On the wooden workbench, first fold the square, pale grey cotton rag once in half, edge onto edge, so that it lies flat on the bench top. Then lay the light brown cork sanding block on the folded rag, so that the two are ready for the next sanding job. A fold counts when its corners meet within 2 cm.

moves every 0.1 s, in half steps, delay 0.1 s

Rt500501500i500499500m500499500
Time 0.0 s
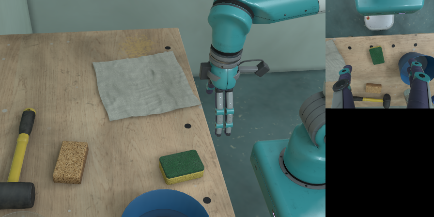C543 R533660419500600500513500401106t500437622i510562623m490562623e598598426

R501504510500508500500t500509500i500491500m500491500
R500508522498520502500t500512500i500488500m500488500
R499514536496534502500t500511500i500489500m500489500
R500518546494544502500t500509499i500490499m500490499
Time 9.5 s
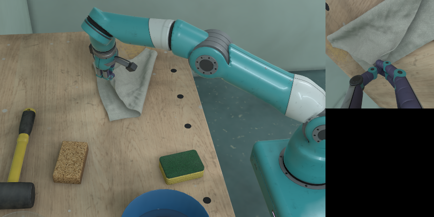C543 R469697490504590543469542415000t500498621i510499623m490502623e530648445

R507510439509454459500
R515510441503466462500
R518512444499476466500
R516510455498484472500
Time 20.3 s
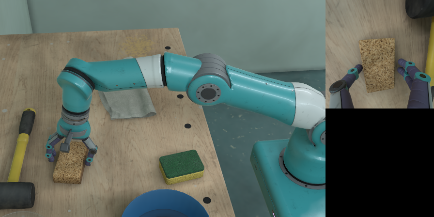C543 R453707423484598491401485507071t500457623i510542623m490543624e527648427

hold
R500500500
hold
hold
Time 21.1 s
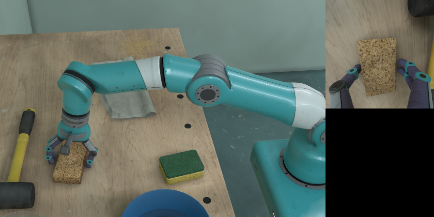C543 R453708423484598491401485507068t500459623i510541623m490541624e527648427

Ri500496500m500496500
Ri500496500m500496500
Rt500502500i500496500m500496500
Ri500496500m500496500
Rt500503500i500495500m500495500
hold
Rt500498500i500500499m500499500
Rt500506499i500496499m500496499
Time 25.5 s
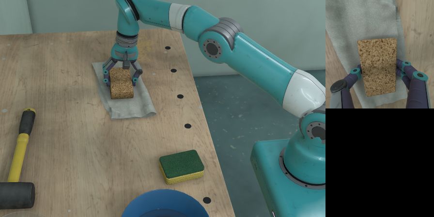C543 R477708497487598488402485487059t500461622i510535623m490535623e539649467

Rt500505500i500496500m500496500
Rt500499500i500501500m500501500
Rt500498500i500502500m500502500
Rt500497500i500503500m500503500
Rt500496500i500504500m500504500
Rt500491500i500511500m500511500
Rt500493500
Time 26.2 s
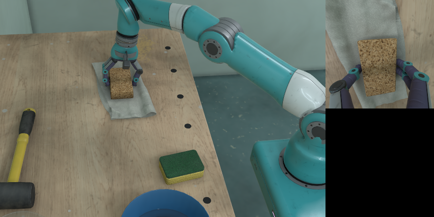C543 R477708497487598488402485487068t500457623i510539623m490539623e539649467

Ri500507500
hold
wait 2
R500498500
R502486500
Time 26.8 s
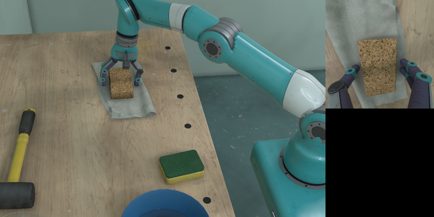C543 R477708497487598488402485487080t500452623i510546623m490547623e539649467

R506472502
R510460503
R514450501
R520440496
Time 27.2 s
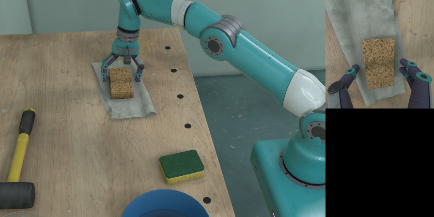C543 R479701498486598488402485487080t500452623i510546623m490547623e541645466

R525434492
R529434490
R529438488
R527448486
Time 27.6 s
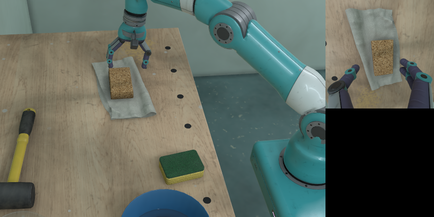C543 R484687496486598489402485488080t500452623i510546623m490547623e546633464

R523460488
R513478493
hold
R500500500
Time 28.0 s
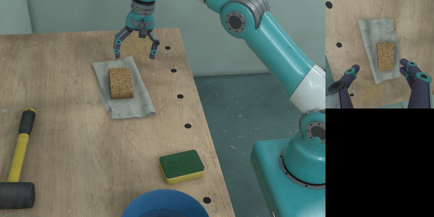C543 R488680494486598489402485487080t500452622i510546623m490547623e549628462

hold
hold
hold
hold
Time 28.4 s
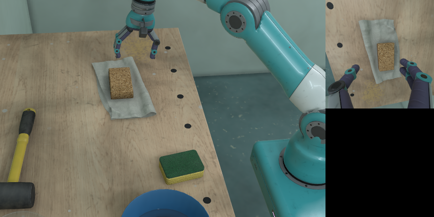C543 R488680494487598488402485487080t500452623i510546623m490547623e549629462

hold
hold
hold
hold
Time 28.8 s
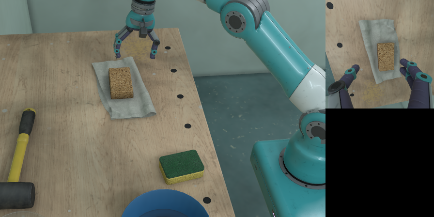C543 R488680494487598488402485487080t500452623i510546623m490547623e549629462

done
